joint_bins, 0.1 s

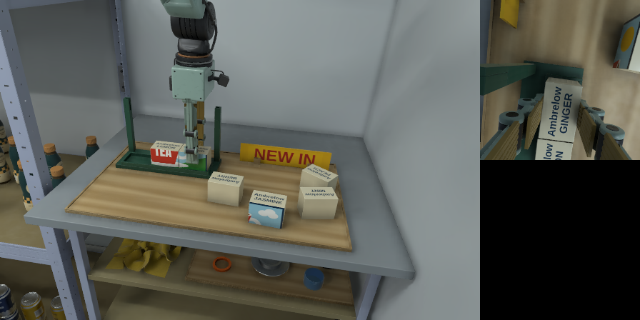R joints 4 52 80 0 48 -94, 946 -65 76, 0 0 -100, -100 0 0, 49. Torso joints 151. Camera 116 -294 520, 87 11 -48, 15 -99 5

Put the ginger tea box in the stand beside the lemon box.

128 128 128 128 128 128 102 128
